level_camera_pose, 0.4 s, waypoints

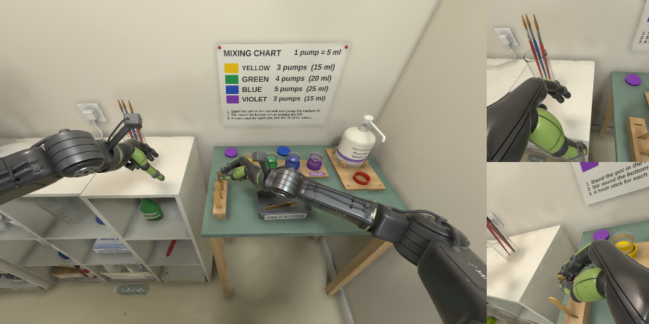R -67 464 431, -87 49 0, 0 1 100, 0, tips 15 41 124, 24 52 126, 6 54 125, -10 40 63, -21 39 57. L -244 383 393, 40 89 23, 51 0 -86, 80, tips 15 1 124, 24 -94 125, 6 -94 125, -10 -40 66, -21 -39 60. Base. Head 0 43. Camera 577, 0 68 73, 100 0 0
R483616358413549500500501600000t500500500i500500500m500500500r500500500l500500500 L439596348540589523551500414080t500500500i500500500m500500500r500500500l500500500 B500500500 E500500

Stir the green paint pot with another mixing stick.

R486606358413549500501500600000t502514495i498493497m500494498r500500495l500500497 L439596348540588524551500414080l501500499
